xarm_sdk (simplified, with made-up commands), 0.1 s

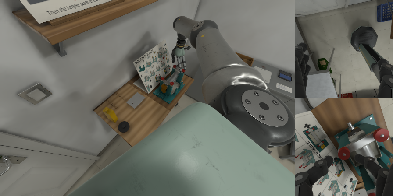R 562 -655 197, 0 0 -100, -98 18 0, 39, tips 0 -29 145, 23 98 133, 0 28 147, -23 103 129. L 292 468 578, 0 -2 -100, 0 -100 2, 126, tips 0 76 145, 23 -74 147, 0 -74 147, -23 -74 147. Base. Head -36 56. Camera 110 -42 767, 45 -32 -83, -59 -81 0
right.set_servo_cartesian([561.8, -655.3, 196.8, 180.0, -0.1, -100.3])
right.set_gripper_position(266)
right.move_thumb(0.0, -29.2, 144.7)
right.move_index(23.0, 97.9, 133.2)
right.move_middle(0.0, 27.9, 146.9)
right.move_ring(-23.0, 102.6, 129.0)
left.set_servo_cartesian([292.5, 468.3, 577.7, 179.0, 0.1, 0.2])
left.set_gripper_position(850)
left.move_thumb(0.0, 75.7, 144.9)
left.move_index(23.0, -74.0, 146.6)
left.move_middle(0.0, -74.0, 146.6)
left.move_ring(-23.0, -74.0, 146.5)
base.move(0.0, 0.0, 0.0)
head.move(-35.8, 56.3)

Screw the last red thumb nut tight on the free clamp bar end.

right.set_servo_cartesian([561.3, -654.1, 184.4, 180.3, -0.3, -100.3])
right.set_gripper_position(265)
right.move_thumb(0.0, -29.4, 144.2)
right.move_index(23.0, 102.6, 128.6)
right.move_middle(0.0, 27.8, 146.9)
right.move_ring(-23.0, 103.1, 128.5)
left.set_servo_cartesian([294.1, 468.3, 577.4, 179.1, 0.1, 0.2])
head.move(-35.7, 56.2)
